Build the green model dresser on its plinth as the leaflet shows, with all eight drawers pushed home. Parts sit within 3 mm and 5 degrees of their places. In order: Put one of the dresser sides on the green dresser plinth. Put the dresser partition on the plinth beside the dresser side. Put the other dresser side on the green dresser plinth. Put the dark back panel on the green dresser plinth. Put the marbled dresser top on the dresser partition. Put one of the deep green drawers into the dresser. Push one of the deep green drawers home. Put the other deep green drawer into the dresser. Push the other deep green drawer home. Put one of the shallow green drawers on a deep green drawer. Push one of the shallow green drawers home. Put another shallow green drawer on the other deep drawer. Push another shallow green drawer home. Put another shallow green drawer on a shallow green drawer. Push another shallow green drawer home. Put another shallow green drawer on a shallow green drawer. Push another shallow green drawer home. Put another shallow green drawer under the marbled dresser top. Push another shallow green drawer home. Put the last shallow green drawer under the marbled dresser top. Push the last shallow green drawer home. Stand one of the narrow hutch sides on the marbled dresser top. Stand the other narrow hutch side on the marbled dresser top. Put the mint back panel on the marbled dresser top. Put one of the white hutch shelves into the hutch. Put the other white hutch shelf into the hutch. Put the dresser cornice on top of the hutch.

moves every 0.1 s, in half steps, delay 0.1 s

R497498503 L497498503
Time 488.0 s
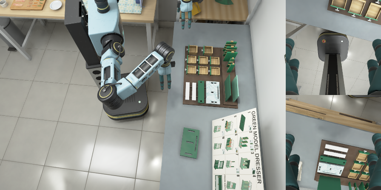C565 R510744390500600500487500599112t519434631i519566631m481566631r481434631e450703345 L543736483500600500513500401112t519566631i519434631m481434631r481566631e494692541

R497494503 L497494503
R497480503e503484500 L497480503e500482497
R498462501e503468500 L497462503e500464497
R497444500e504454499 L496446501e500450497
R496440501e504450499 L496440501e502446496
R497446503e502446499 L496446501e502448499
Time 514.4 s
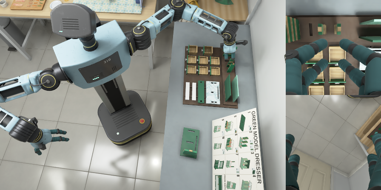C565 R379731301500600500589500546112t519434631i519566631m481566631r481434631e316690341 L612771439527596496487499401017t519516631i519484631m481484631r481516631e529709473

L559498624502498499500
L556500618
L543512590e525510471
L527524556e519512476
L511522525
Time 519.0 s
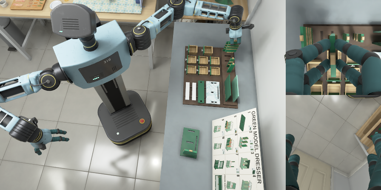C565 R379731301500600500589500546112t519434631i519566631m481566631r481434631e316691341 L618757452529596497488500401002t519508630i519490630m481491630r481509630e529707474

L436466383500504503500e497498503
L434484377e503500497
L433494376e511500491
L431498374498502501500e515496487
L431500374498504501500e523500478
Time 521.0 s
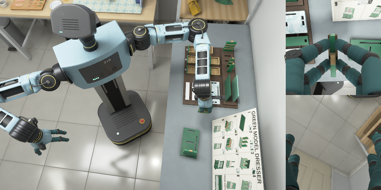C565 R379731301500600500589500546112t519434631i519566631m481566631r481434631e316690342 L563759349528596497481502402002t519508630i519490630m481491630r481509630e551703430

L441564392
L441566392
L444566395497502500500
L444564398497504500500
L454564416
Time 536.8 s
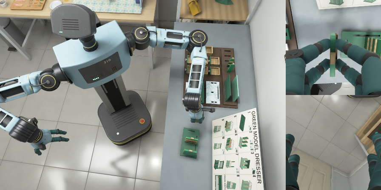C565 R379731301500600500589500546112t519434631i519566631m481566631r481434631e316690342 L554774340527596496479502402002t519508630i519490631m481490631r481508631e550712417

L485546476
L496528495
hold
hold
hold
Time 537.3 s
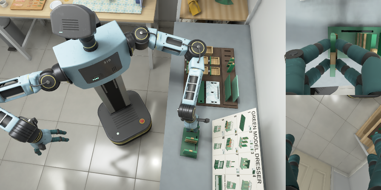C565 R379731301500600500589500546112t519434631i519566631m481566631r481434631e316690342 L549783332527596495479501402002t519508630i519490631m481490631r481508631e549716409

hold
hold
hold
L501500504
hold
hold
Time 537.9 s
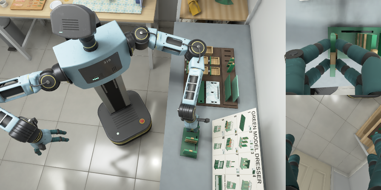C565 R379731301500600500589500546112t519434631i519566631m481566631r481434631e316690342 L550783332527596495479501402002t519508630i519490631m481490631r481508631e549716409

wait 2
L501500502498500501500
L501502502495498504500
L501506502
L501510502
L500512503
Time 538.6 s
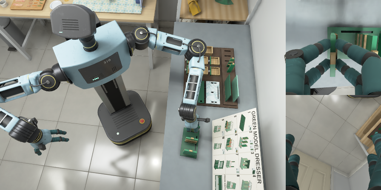C565 R379731301500600500589500546112t519434631i519566631m481566631r481434631e316690342 L550784332526596494479499402002t519508630i519490631m481490631r481508631e549716410

L500514503
L498514501
L498514501
L498512501
L500512503
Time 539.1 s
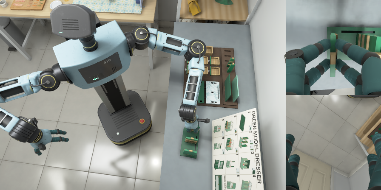C565 R379731301500600500589500546112t519434631i519566631m481566631r481434631e316690342 L550787332526596494480499402002t519508630i519490631m481490631r481508631e548717410

L500510503
hold
hold
L501500502
hold
hold
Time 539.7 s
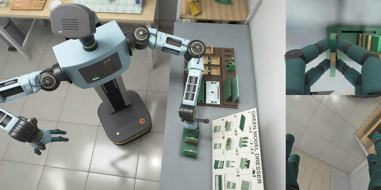C565 R379731301500600500589500546112t519434631i519566631m481566631r481434631e316690342 L550788332526596493480499402002t519508630i519490631m481490631r481508631e548717410

hold
L500500503
hold
Lt500490496i500517492m500517492r500484492
Lt500497499i500505498m500505498r500495498
Lt500501500i500499500m500499500r500501500
Lt500503500i500497500m500497500r500503500
Lt500505500i500495500m500495500r500506500
Lt500506500i500494500m500494500r500507500
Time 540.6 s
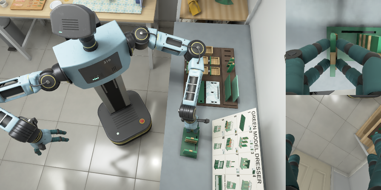C565 R379731301500600500589500546112t519434631i519566631m481566631r481434631e316690342 L550788332526596494480499402007t519511631i519488631m481487631r481511631e548717410

Li500496500m500497500
Li500499500r500503500
L500496503
L500486503
L500472503
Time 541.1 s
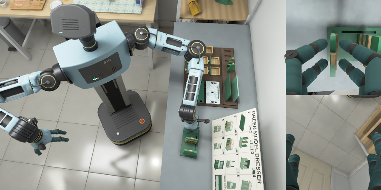C565 R379731301500600500589500546112t519434631i519566631m481566631r481434631e316690342 L550788333526596494480499402017t519516631i519484631m481483631r481517631e548717410

L498452501
L498438501
L501436502
L500446503
L501464502
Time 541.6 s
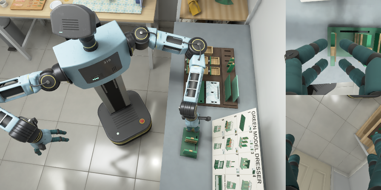C565 R379731301500600500589500546112t519434631i519566631m481566631r481434631e316690342 L550777333526596493480499402016t519516631i519484631m481483631r481517631e549714411

hold
hold
hold
hold
B504497501
B513489502
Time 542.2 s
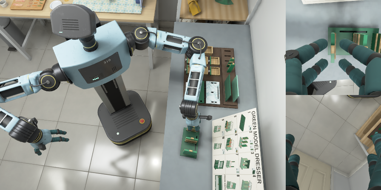C565 R379731301500600500589500546112t519434631i519566631m481566631r481434631e316690342 L550774332526596494480499402016t519516631i519484631m481483631r481517631e549713411

B522481503
B525479503
B519484502
hold
hold
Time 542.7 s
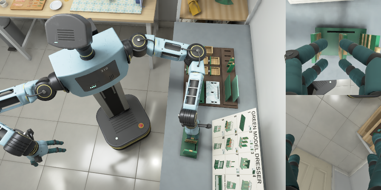C565 R377732287500600501589500546112t519434631i519566631m481566631r481434631e314690329 L548775320526596494480500402016t519516631i519484631m481483631r481517631e547713400

hold
L502498511498500501500
hold
hold
hold
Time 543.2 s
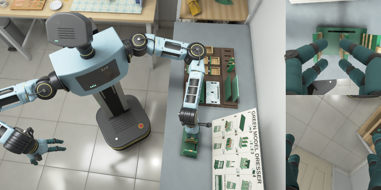C565 R377731290500600500589500546112t519434631i519566631m481566631r481434631e313690329 L548774323525597493480498402016t519516631i519484631m481483631r481517631e547713400

hold
hold
hold
hold
hold
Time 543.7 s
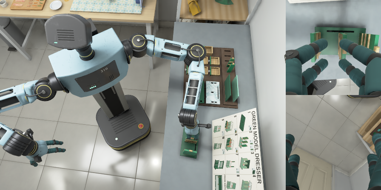C565 R377731289500600500589500546112t519434631i519566631m481566631r481434631e313690329 L548774322525597494480499402016t519516631i519484631m481483631r481517631e547713400

L510498515500492500500
L523494533498482501500
L541492557498470501500
L551490572498460504500
L559490581498456504500
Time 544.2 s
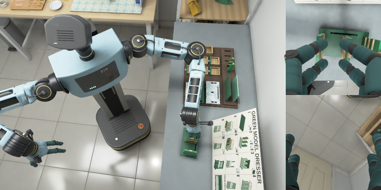C565 R377731289500600500589500546112t519434631i519566631m481566631r481434631e313690329 L551774326525597495489498401016t519516631i519484631m481483631r481517631e547712404

L562490584498454504500
L563492583500452503500
L562492584500452503500
L562494584500452503500
L563494586498452504500
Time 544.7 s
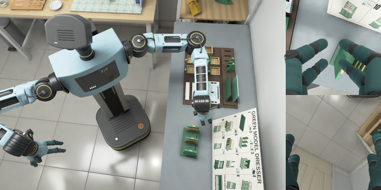C565 R377731289500600500589500546112t519434631i519566631m481566631r481434631e313690329 L564772343523597502523497403016t519516631i519484631m481483631r481517631e548710418

L563496586498452504500
L563496586500452503500
L563498583498454501500
L563498583498454501500
L563498583498452501500
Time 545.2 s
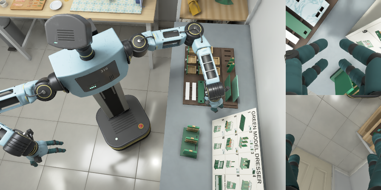C565 R377731289500600500589500546112t519434631i519566631m481566631r481434631e313690329 L578771361518598508555497416016t519516631i519484631m481483631r481517631e546707429

L563498586498452504500
L563498586498452504500
L562498584498454504500
L562498584500452503500
L562500584498452501500
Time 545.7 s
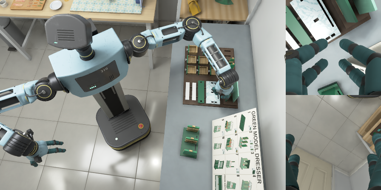C565 R377731289500600500589500546112t519434631i519566631m481566631r481434631e313690329 L591771378512599512580498440016t519516631i519484631m481483631r481517631e544705435

L562500584498452501500
L562498584498454501500
L562498584500454503500
L558500579500456503500
L544514563500466500500
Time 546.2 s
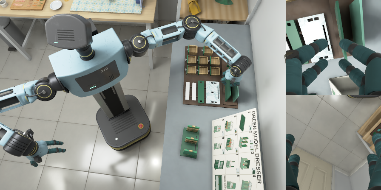C565 R377731289500600500589500546112t519434631i519566631m481566631r481434631e313690329 L605771396505599514596499472016t519516631i519484631m481483631r481517631e544705436

L527524540500478500500
L511524519
L504512507
hold
hold
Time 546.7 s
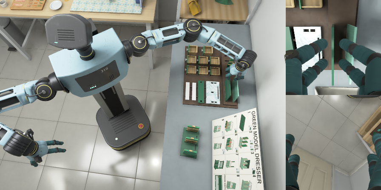C565 R377731289500600500589500546112t519434631i519566631m481566631r481434631e313690329 L611775405501599514599501488016t519516631i519484631m481483631r481517631e545706433

hold
hold
hold
L497498500
hold
hold
L496498501
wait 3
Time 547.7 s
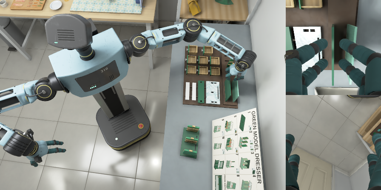C565 R377731289500600500589500546112t519434631i519566631m481566631r481434631e313690329 L611775404501599514599500488016t519516631i519484631m481483631r481517631e545706434

L497518500
L497536500500498500500
L496550501
L498550501
L498546501
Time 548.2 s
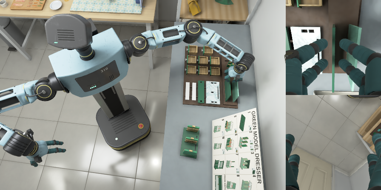C565 R377731289500600500589500546112t519434631i519566631m481566631r481434631e313690329 L611781404501599514599501489016t519516631i519484631m481483631r481517631e545707432

L498540501
L497526503
hold
hold
hold
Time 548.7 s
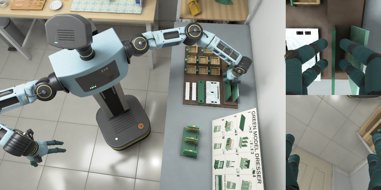C565 R377731289500600500589500546112t519434631i519566631m481566631r481434631e313690329 L611788404501599514599500489016t519516631i519484631m481483631r481517631e545710430

Lt500495500i500505500m500505500r500495500
hold
Lt500495500i500505500m500505500r500495500
Lt500495500i500505500m500505500r500495500
Lt500495500i500505500m500505500r500495500
Lt500495500i500505500m500505500r500495500
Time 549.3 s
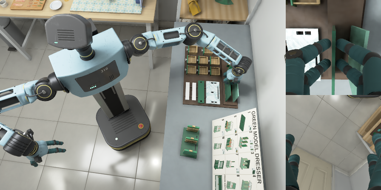C565 R377731289500600500589500546112t519434631i519566631m481566631r481434631e313690329 L611788404501599514599500489005t519510631i519489631m481489631r481511631e545710430

Lt500501500i500500499m500501500r500494500
Lt500496498i500507497m500507497r500494497
Lt500490495i500516492m500516492r500486492
Lt500484492i500524487m500524486r500478487
L497496500i500524487m500524486r500477487
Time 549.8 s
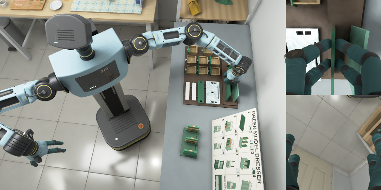C565 R377731289500600500589500546112t519434631i519566631m481566631r481434631e313690329 L611788404501599514599500489000t519508631i519491631m481491631r481508631e545710430

L496480498i500523487r500478487
L493460492
L481438472
L467424449500502500500
L453418427500504500500
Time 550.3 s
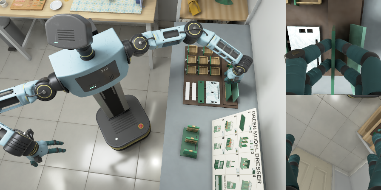C565 R377731289500600500589500546112t519434631i519566631m481566631r481434631e313690329 L610783403501599514599500489000t519507630i519492631m481492631r481507631e545708432

L448416418
L443420412498504501500
L442426408
L436438402500504503500
L434450396501504502500e513500457
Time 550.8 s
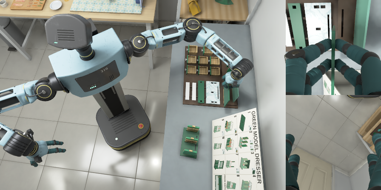C565 R377731289500600500589500546112t519434631i519566631m481566631r481434631e313690329 L600766386502599514599500486000t519507630i519492631m481492631r481507631e545705433

L431466393501504502500e515500450
L432478390498504501500
L432490390498504501500
L430498391498504501500
L430510391
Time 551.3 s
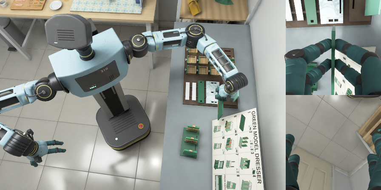C565 R377731289500600500589500546112t519434631i519566631m481566631r481434631e313690329 L586759363502599514599500483000t519507630i519492631m481492631r481507631e547706422

L430520391498504501500
L433534394
L434544396498504501500
L436552402
L439558405500504500500
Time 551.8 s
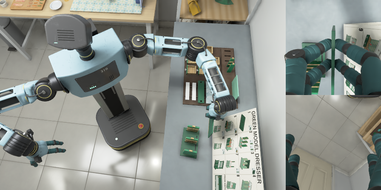C565 R377731289500600500589500546112t519434631i519566631m481566631r481434631e313690329 L572764340502599514598501481000t519507630i519492631m481492631r481507631e548710405

L444564414500504500500
L449568428
L461564455
L475554480
L489536496
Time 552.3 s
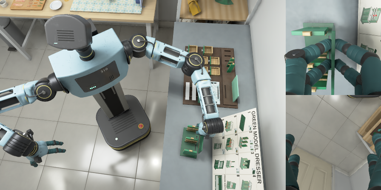C565 R377731289500600500589500546112t519434631i519566631m481566631r481434631e313690329 L560778322502599515598502479000t519507630i519492631m481492631r481507631e543716389

hold
hold
hold
hold
hold
hold
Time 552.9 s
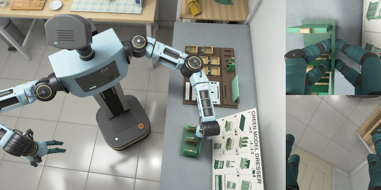C565 R377731289500600500589500546112t519434631i519566631m481566631r481434631e313690329 L559782321502599515598501479000t519507630i519492631m481492631r481507631e543718388

L501498504
hold
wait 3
L495502504
L491506505
L488508505
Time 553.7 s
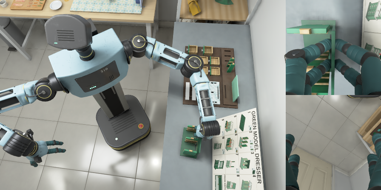C565 R377731289500600500589500546112t519434631i519566631m481566631r481434631e313690329 L559782322502599515598501479000t519507630i519492631m481492631r481507631e543717388

L488508505498498501500
L493508504
L495510504
L500512503
L500512503
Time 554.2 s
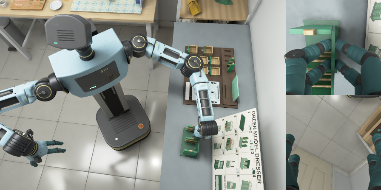C565 R377731289500600500589500546112t519434631i519566631m481566631r481434631e313690329 L557784322501599514598502479000t519507630i519492631m481492631r481507631e543718389

L498512501
L498512501
L498514501
L500514503
L500512503
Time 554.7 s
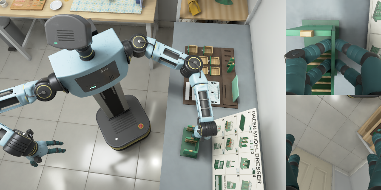C565 R377731289500600500589500546112t519434631i519566631m481566631r481434631e313690329 L557787322501599514598502480000t519507630i519492631m481492631r481507631e542719389

L500508503
hold
hold
L501504502
L501500502
hold
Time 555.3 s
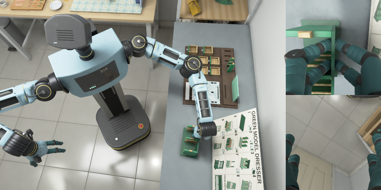C565 R377731289500600500589500546112t519434631i519566631m481566631r481434631e313690329 L557789322501599514598502480000t519507630i519492631m481492631r481507631e542720389

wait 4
Lt500490496i500517492m500517492r500484492
Lt500497499i500505498m500505498r500495498
Lt500501500i500499500m500499500r500501500
Lt500503500i500497500m500497500r500503500
Lt500505500i500495500m500495500r500505500
Lt500508500i500493500m500493500r500508500
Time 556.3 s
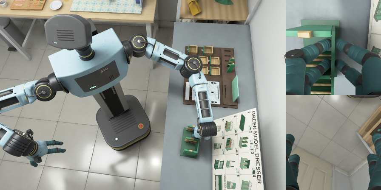C565 R377731289500600500589500546112t519434631i519566631m481566631r481434631e313690329 L557789322501599514598502480004t519510631i519490631m481489631r481510631e542720389

Lt500506500r500506500
Lt500503500m500497500
L500496503i500499500
L500486503
L498472501
